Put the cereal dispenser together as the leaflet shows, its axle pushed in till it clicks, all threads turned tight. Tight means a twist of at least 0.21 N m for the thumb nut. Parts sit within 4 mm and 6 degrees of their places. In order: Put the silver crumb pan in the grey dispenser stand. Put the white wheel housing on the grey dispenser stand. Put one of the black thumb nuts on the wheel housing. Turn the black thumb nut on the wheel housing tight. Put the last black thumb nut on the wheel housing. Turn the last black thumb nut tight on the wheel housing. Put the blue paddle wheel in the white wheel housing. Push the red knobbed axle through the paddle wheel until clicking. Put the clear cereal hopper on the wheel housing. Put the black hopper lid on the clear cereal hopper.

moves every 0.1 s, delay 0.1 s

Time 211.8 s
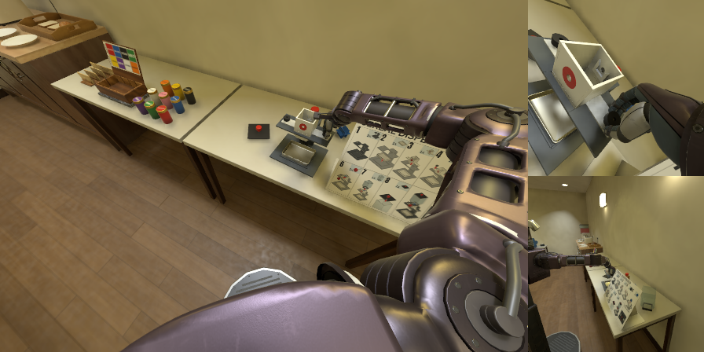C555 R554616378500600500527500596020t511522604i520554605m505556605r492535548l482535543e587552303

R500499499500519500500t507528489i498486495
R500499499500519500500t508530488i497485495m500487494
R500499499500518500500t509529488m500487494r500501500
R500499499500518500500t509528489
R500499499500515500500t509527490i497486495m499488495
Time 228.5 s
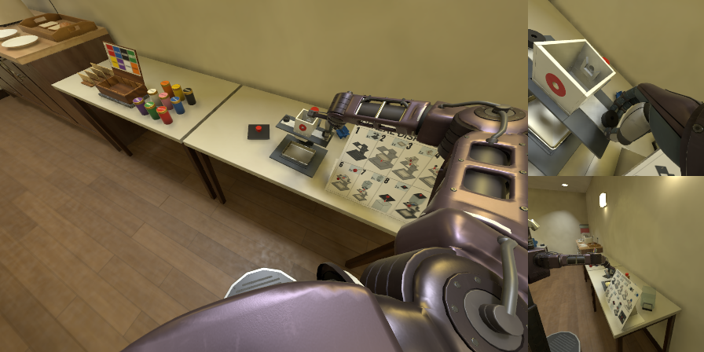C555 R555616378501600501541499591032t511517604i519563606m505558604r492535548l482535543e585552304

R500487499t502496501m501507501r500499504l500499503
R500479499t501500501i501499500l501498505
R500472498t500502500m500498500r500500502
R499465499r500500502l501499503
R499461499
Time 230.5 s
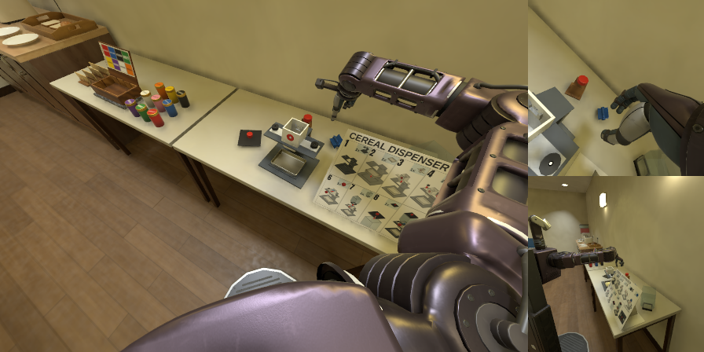C555 R555594378500600501541499591038t513514605i520565606m505565605r492534556l482532550e588545302

B518444516
B517447515
B515450514
B514455513
B512461511
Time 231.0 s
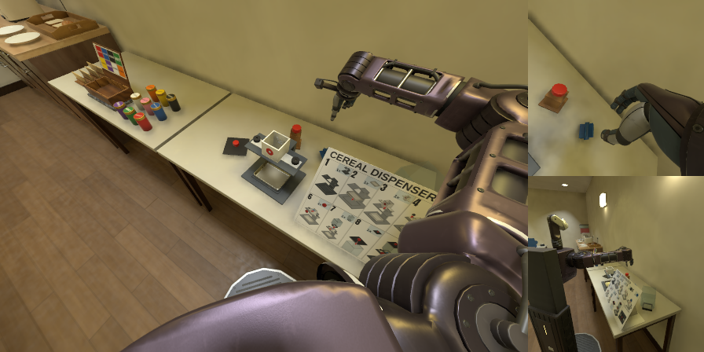C555 R555594378500600501541500591038t513514605i520565606m505565605r492534556l482532550e587545302

B510469509
B506478506
B503488504
hold
hold
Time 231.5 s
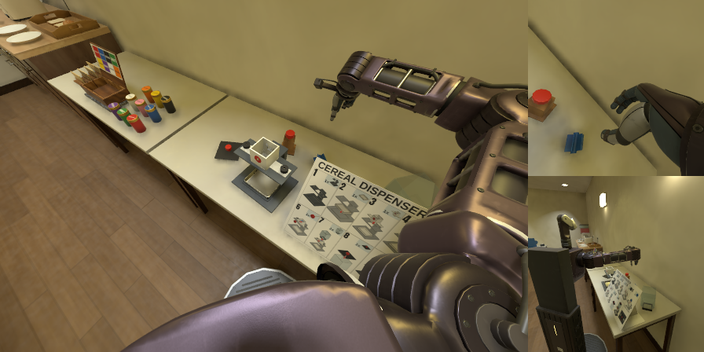C556 R554594377500600501541500591038t513514605i520565606m505565605r492534556l482532550e587545302

hold
hold
hold
hold
hold
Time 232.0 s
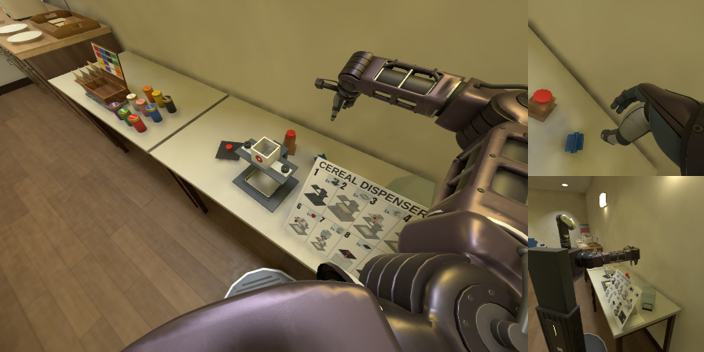C555 R555594378500600501541500591038t513514605i520565606m505565605r492534556l482532550e587545302

hold
R498504499499494498500t500511500i500489500m500490500
R498509498498487496500t500505500i500497500m500498500
R497516497496479494500t501517496i499491498m500493498r500500498l500501499
R496520496495472493500t500504500i500495500m500495500r499500500l500500501
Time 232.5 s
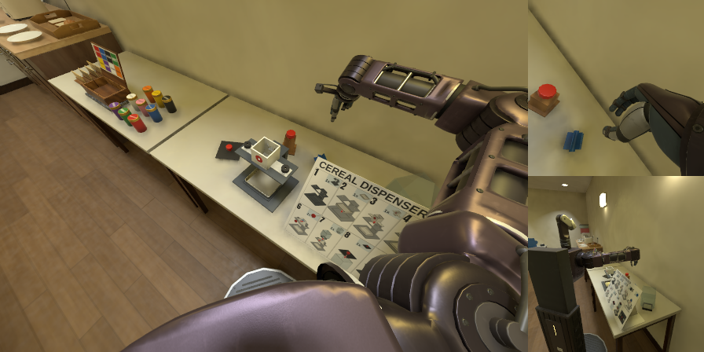C555 R555597377505600498526501597025t513522604i520559605m505560605r492534555l482533550e588546301

R496523496494468491500i500495500m500496501l500500501
R496524496494467491500t499498501m500497501r500500501l500500501
R495525496494467491500t500504499i499496499m500498499
R495524496495467491500t502519493i499490496m499491496r500500498l500500498
R496524496495466491500t500505499i500497499m500497499r500500499l500500499
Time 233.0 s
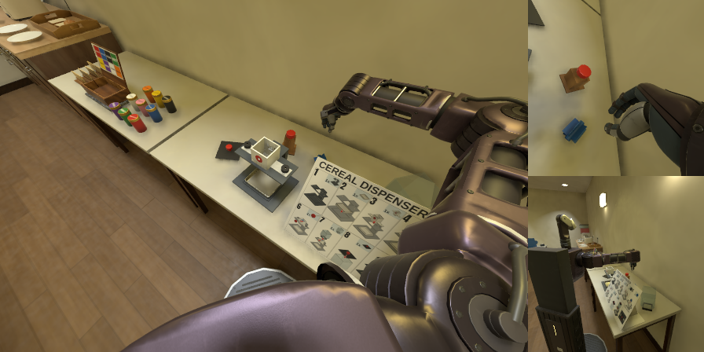C555 R553610376523597496469512594009t513530603i519550604m505553604r492534555l482533550e588550302

R496524495494466491500t501510497i499495499m500494499r500500498l500500498e495503506
R495524495494466491500t499489504i501506503m501503503r500500501l500500501e492503508
R495524495494467491500m500503502e492505507
R496525495494467490500i501505501e489509510
R496524495495467490500e489509509
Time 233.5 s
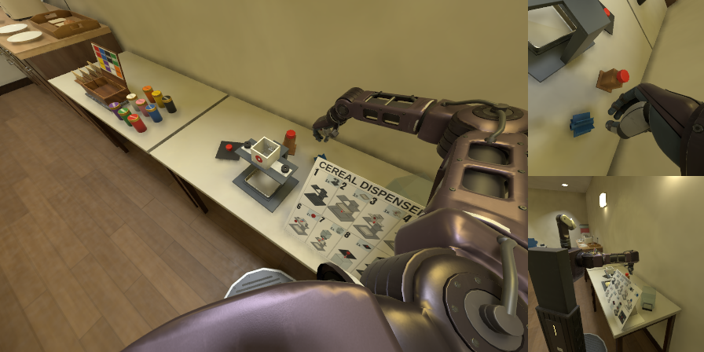C555 R552623374539592504425529560013t513527604i520553606m505553605r492534555l482533550e584553305

R496524495495466491500
R496524495494466491500
R497524495494467491500
R497521495495470492500
R497517495496476493500
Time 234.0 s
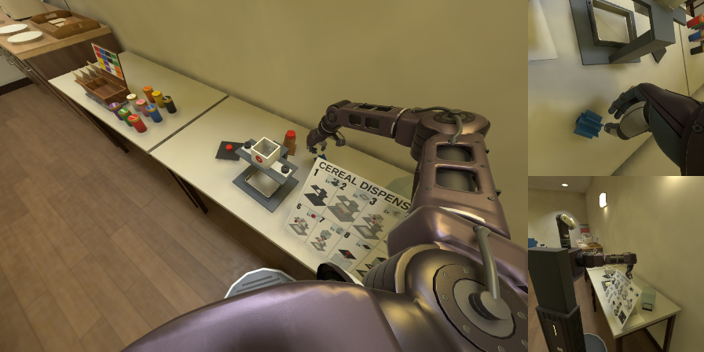C555 R551636372546586520411546507015t513526605i520553605m505553605r492534555l482533550e577559310

R498512496497483495500
R498506497499490497500
hold
R499499499
hold
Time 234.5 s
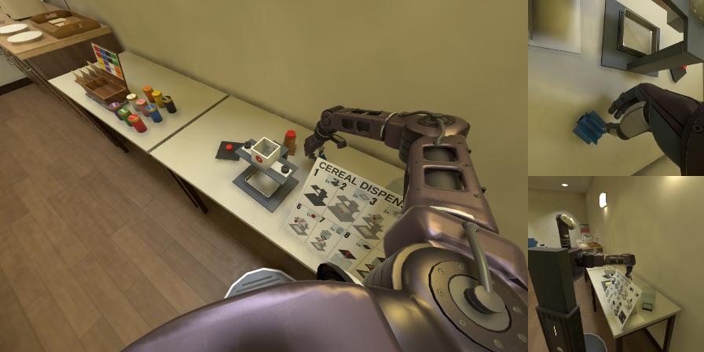C555 R550639372546585526414550491015t513526605i520553605m505553605r492534555l482533550e575561311

hold
R503506502
R508513504
R510517504
R509516504
R507513503500500499500
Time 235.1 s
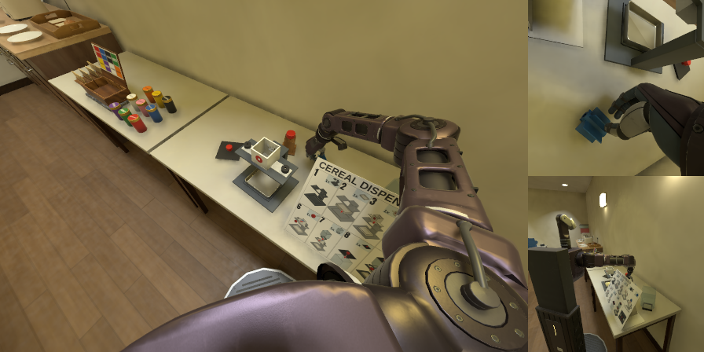C555 R554645373546585526414550491015t513526605i520553605m505553605r492534555l482533550e573566312

R505509502
R504508502
R504506502
R502504500
hold
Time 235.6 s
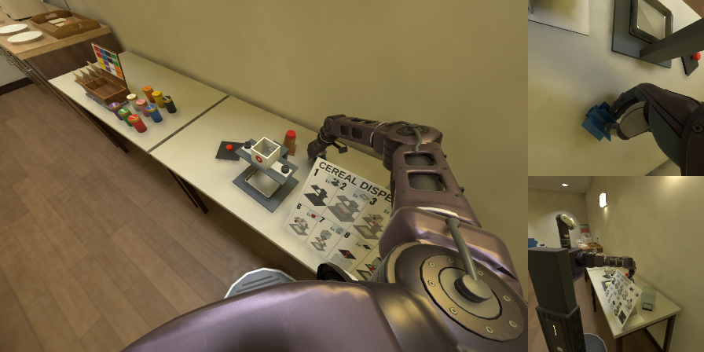C555 R556650375547585526414550491015t513526605i520553605m505553605r492534555l482533550e570569312

hold
hold
R500499499500501500500t500506500i500496500m500495500
hold
R499499499500500500500t500506500i500496500m500495500
R499499499500499500500t500506500i500495500m500495500
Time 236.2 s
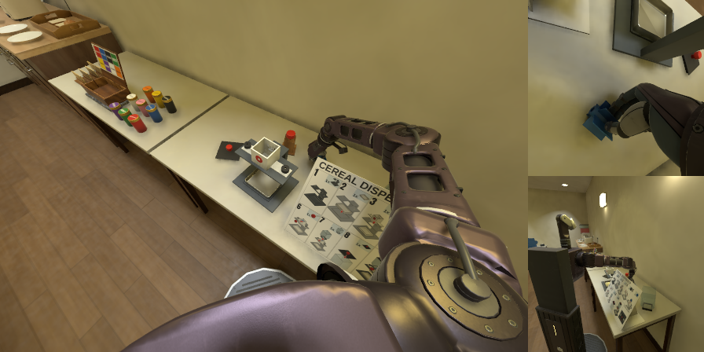C555 R557650375547585525414550492007t513530605i520550605m505549605r492534555l482533550e570569312

Rt500505500m500495500
R499499499501501500500t500505500i500495500m500495500
R499499499500500500500t500501499i500495500m500499499
Rt501510496i499497498m500496497
Rt502519492i498494497m499492495r500500498l501500498
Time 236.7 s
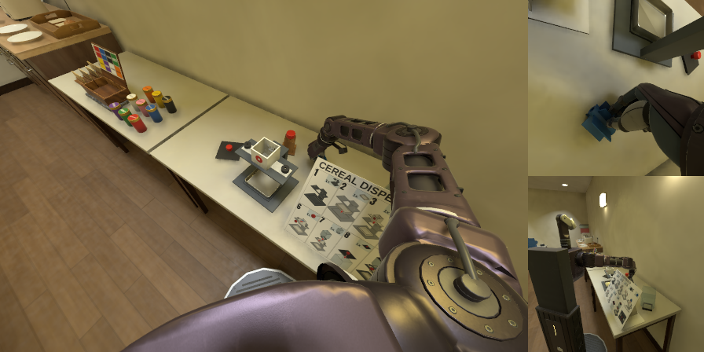C555 R556650375547585525414550491000t513533605i521545606m505545606r492534555l482533550e570569312

R499498499t503526488i497492495m499489494
R499493499t503523489r500500497
R500487499i498490496l501500498e505489500
R500481499t502521490i498489495r500500498
R499478499r500500498l500500498
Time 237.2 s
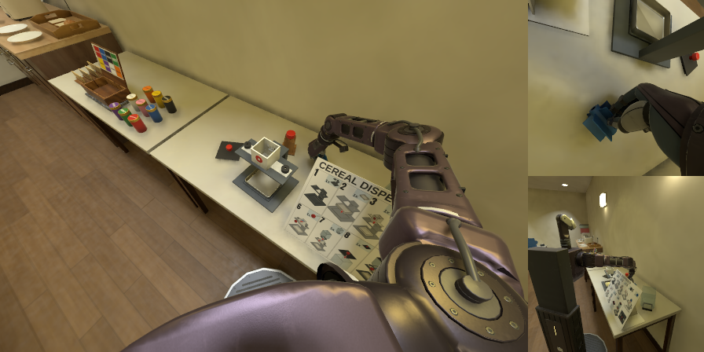C555 R556646375547585526414550491000t513536604i520546605m505545605r492534553l483533547e572565312

R499476499
R499478498r500500498l500500498
R500485499
Rr500500498l500501498
R499499499
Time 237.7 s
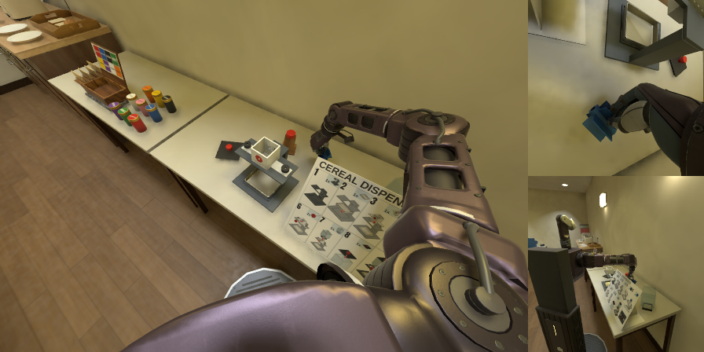C555 R556637375547585526414550491000t513536604i520546605m505545605r492533550l482533545e575561312

hold
Rr500501499l500501499
hold
R498497498500501500500
R494489495501503502500
R489479490502505504500r500501499l500501499
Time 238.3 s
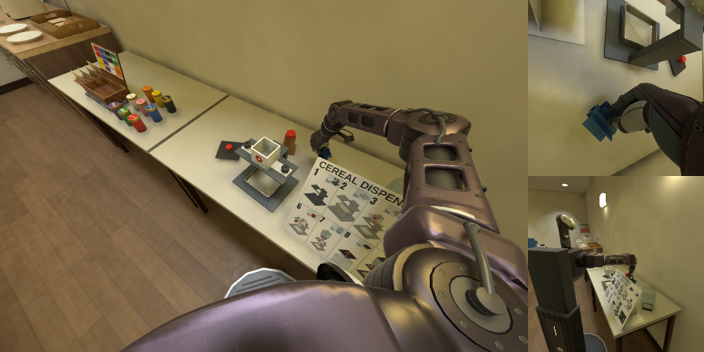C556 R555635374546585525413549492000t513536604i520546605m505545605r492534548l482535543e576560311

R482466484502509506500
R477457480502512508500
R474451478502513510500e522477484
R473450477502514511500e519478483
R472450476502514511500
